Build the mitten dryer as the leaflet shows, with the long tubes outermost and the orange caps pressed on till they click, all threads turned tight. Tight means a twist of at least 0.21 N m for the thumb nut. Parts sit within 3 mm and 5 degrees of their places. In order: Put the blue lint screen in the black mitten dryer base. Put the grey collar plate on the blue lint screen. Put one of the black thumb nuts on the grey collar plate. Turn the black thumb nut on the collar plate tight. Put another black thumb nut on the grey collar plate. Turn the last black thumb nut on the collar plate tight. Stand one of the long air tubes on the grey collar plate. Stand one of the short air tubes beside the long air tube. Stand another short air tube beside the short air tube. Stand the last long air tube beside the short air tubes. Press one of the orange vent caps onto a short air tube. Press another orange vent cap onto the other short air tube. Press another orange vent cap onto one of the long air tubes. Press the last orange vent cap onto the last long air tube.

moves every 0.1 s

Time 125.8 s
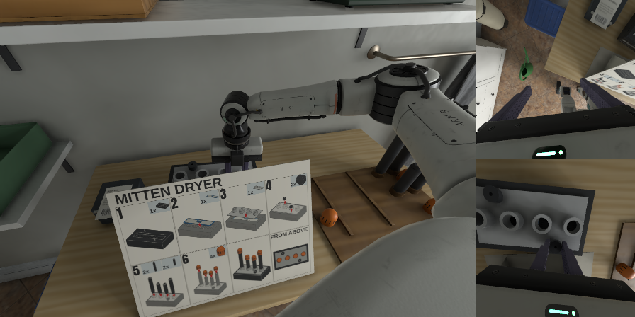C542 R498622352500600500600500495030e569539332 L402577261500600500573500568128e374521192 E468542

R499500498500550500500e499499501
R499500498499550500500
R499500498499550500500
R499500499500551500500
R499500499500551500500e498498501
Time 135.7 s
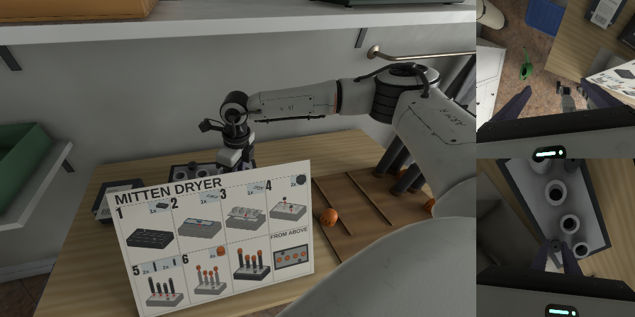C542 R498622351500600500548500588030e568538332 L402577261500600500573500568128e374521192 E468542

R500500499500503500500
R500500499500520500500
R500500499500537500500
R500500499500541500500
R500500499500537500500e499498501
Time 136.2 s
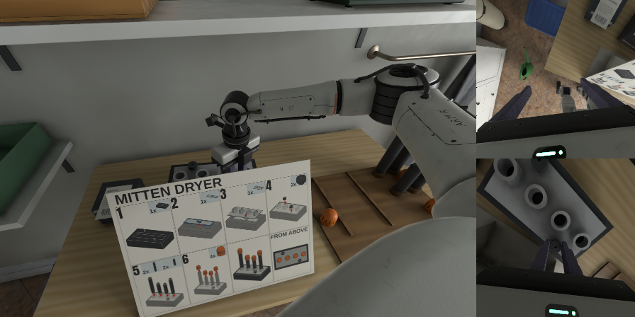C542 R498622351500600500579500561030e569539332 L402577261500600500573500568128e374521192 E468542

R500500499500531500500
R499500499500524500500
R499500499500514500500
hold
hold
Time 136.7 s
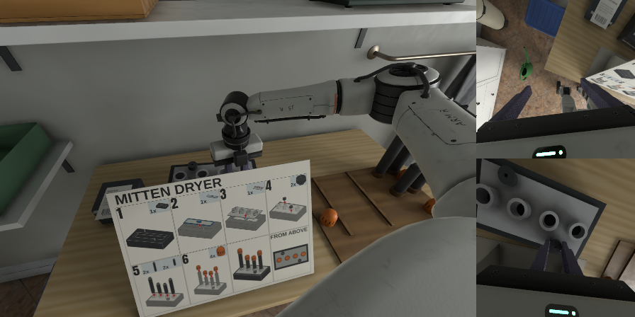C542 R498622351500600500595500532030e568538332 L402577261500600500573500568128e374521192 E468542

R499500499499503500514
hold
R499500499500502500500
hold
hold
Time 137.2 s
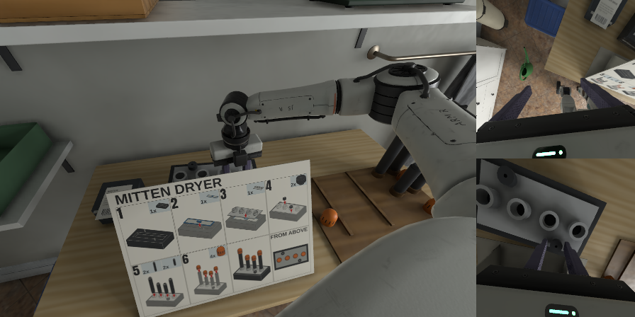C542 R498622351500600500595500530044e568538332 L402577261500600500573500568128e374521192 E468542

hold
R501498501
R501490501
R502481501500500500508
R515481503501502501500
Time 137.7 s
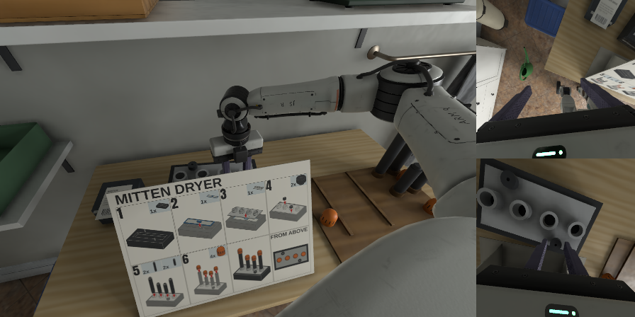C542 R498618351500600500596500529044e569537332 L402577261500600500573500568128e374521192 E468542

R530486506503505501500
R542493509504507501500
R549498511505508501500
R553500512505508501500
R553500511505508501500
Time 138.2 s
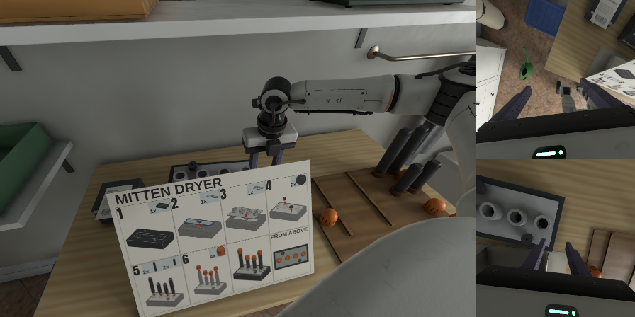C542 R521614356498600508598500517052e591536323 L402577261500600500573500568128e374521192 E468542

R553500511506508500500
R553500511506509500500
R553499512506509500500
R553499512507510500500
R553499512507511499500
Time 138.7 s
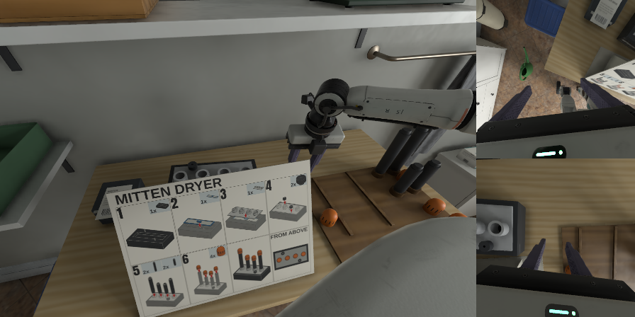C542 R547614362499598519600501503052e612538306 L402577261500600500573500568128e374521192 E468542

R553498512508511499500
R554497512509512499500
R555497512509513498500e519506468 Le500500500
R554496511510513497500e516507469
R554494511511513497500e514506469
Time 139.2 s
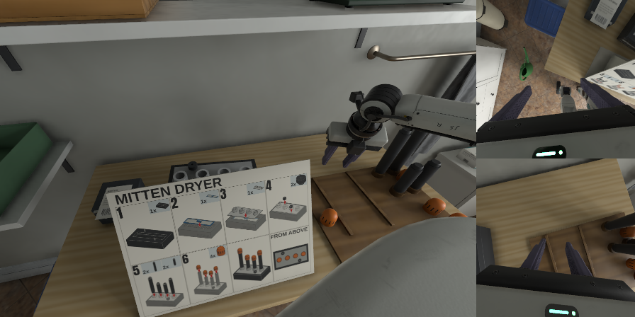C542 R579612369508593535597500478052e623541289 L402577261500600500573500568128e374521192 E468542

R555493509511512496500e512506469
R555491508512512496500e510505470
R555490506513512495500
R556489504513512494500
R554489504512512493500
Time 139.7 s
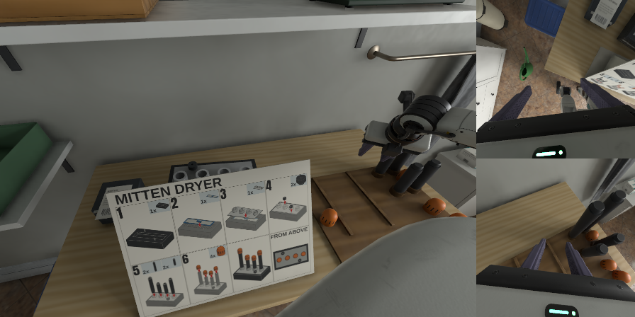C542 R610607373525582552590500456052e628543272 L402577261500600500573500568128e374521192 E468542

R550491505511511493500e503505482
R537499507507507495500
R523505508504504498500
R511507507
R504505504
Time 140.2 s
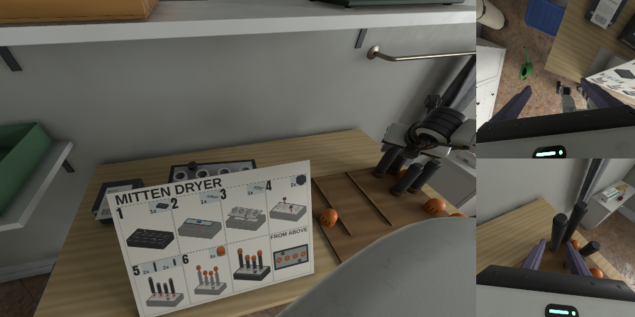C542 R627607376537573557584500446052e629544268 L402577261500600500573500568128e374521192 E468542

R501502502500500499500
hold
hold
hold
R504507505
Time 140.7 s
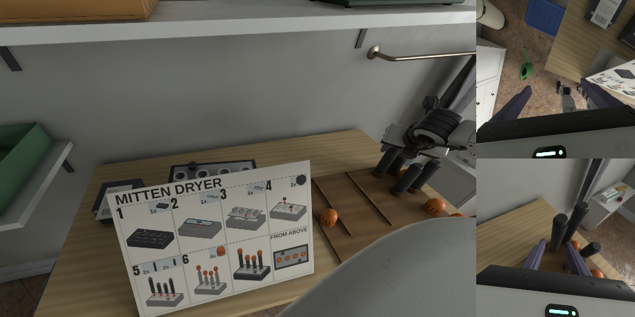C542 R627608377537573557584500446052e629544269 L402577261500600500573500568128e374521192 E468542

R509514511
R510517513
R509516513
R507515512
R506513510
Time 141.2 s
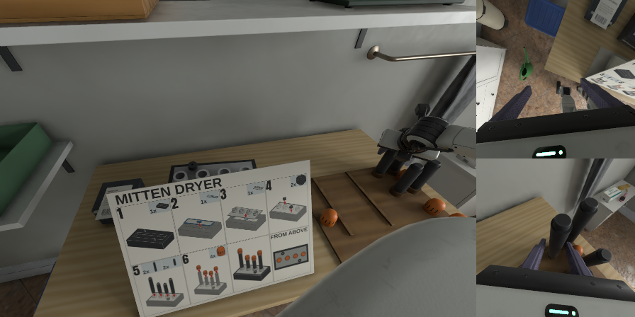C542 R632617384537573557584500446052e627543276 L402577261500600500573500568128e374521192 E468542

R504508506
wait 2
R500499500500500500460
R500500500500500500460
R500500500500500500460
hold
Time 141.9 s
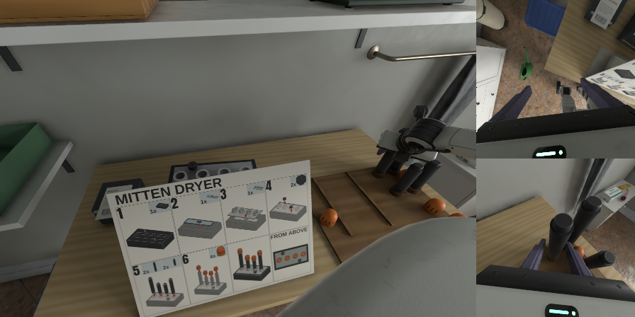C542 R633618384537573557584500446052e627543278 L402577261500600500573500568128e374521192 E468542

hold
R500500500500500500465
R500498500
R500491500
R499482500
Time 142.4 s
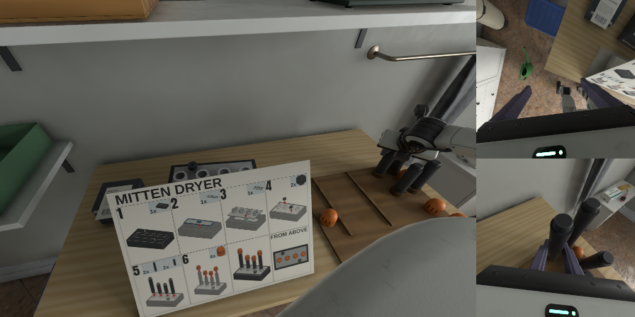C542 R633616384537573557584500446032e627543277 L402577261500600500573500568128e374521192 E468542

R498477500
R495476500e501504495
R481481499499498500500
R466487498499497501500
R454491498498496501500
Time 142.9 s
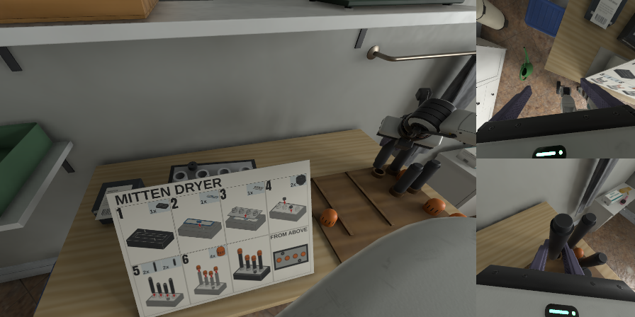C542 R625606384535574557585500448032e627543276 L402577261500600500573500568128e374521192 E468542

R448492498498495501500
R445493497498495501500
R445493496498495501500
R445493496498495501500
R446492496498495501500
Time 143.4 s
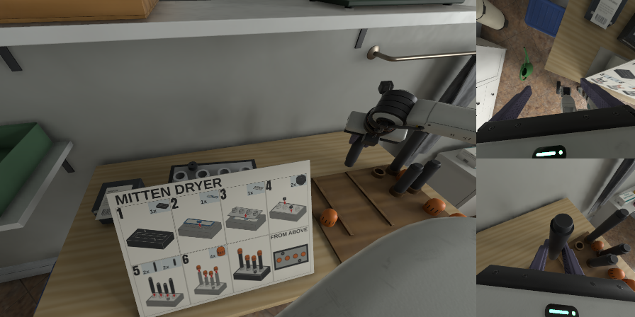C542 R595602382529576558590499456032e624541286 L402577261500600500573500568128e374521192 E468542

R446492496499494501500
R445492496499494501500
R445492496500494501500
R445492496500493500500
R446492496500493500500
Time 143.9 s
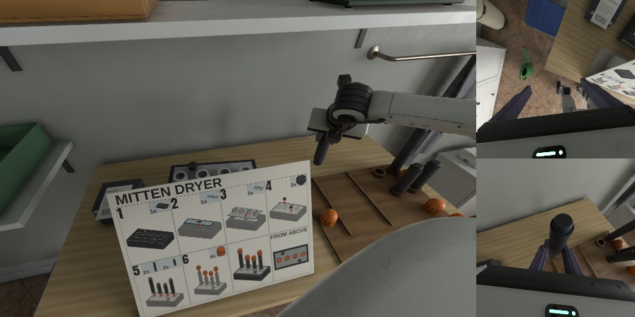C542 R566597380522577560594500467032e616539301 L402577261500600500573500568128e374521192 E468542

R445491495500493500500
R445491495501492500500e473491529 Le500501500
R445492495502492500500
R446491494502492500500
R445493493501492500500
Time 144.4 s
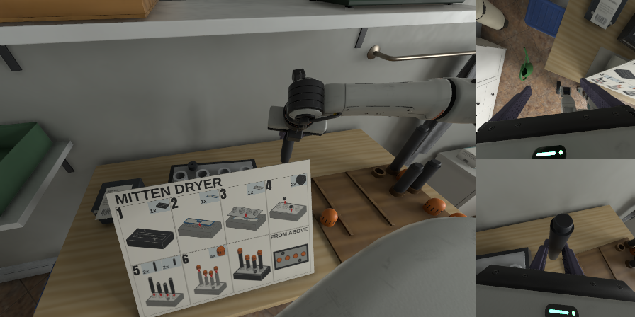C542 R536592377513576564598500480032e600534318 L402577261500600500573500568128e374521192 E468542

R445493493501492500500
R445493493501491500500e462491521
R445495493501491500500e462490518
R445495492501491501500 Le500499499
R445496491501491501500
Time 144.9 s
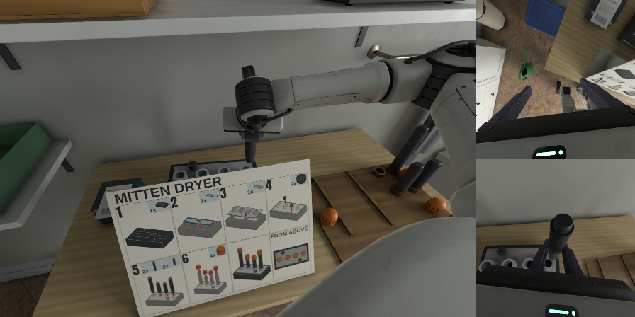C542 R509589374504574567600499494032e578529329 L402576261500600500573500568128e374520192 E468542

R445497490501490501500
R445499489501490500500
R445499489501489500500
R444500488500489501500
R445501488500489501500
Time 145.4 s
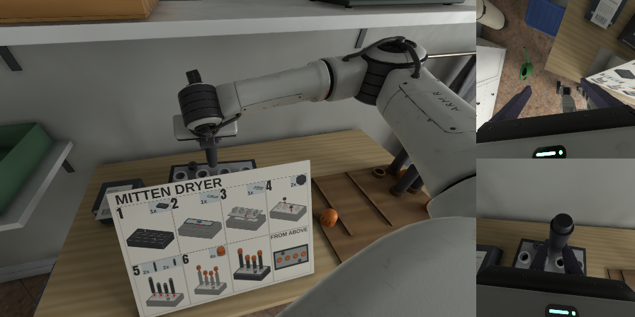C542 R475589368490574567599500514032e556530333 L402577261500600500573500568128e374521192 E468542

R447501488501490501500
R450501489501490501500e465498497
R463505492500492500500e474500497
R477509495500495500500
R490510498
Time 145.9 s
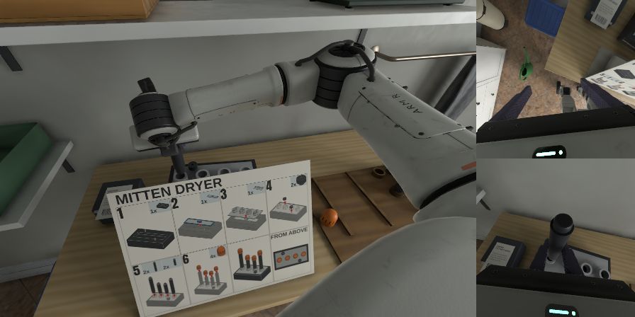C542 R453591363481574565596499529032e539531333 L402577261500600500573500568128e374521192 E468542

R497506500
R500503500
hold
hold
hold
hold
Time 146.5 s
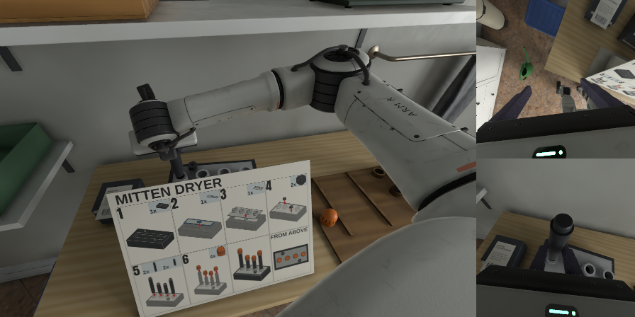C542 R452593363480573565596500530032e538532332 L402577261500600500573500568128e374521192 E468542

R501504499
R501508499
R501512499
R500513499
R500514499
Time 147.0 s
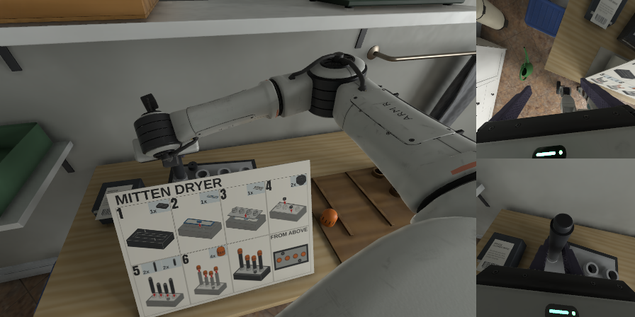C542 R452599362480573565596500530032e538535333 L402577261500600500573500568128e374521192 E468542

R500512500
R501507500
hold
hold
R500502500500500499520
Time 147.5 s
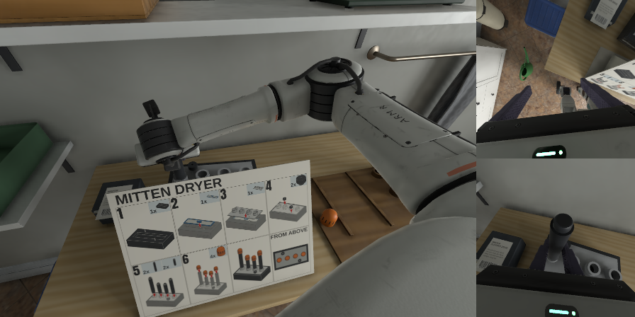C542 R452601362480573565596500530032e538536333 L402577261500600500573500568128e374521192 E468542

hold
hold
hold
hold
R500499500
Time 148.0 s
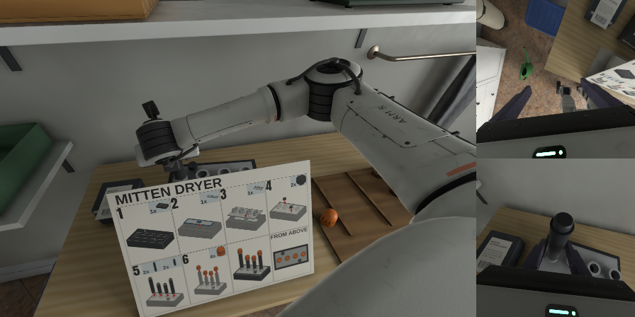C542 R452602362480573565596499530052e538536333 L402577261500600500573500568128e374521192 E468542

R501495496
R503488490
R506482484499500500500
R509479479497500500500
R519482479495501499500e514485501
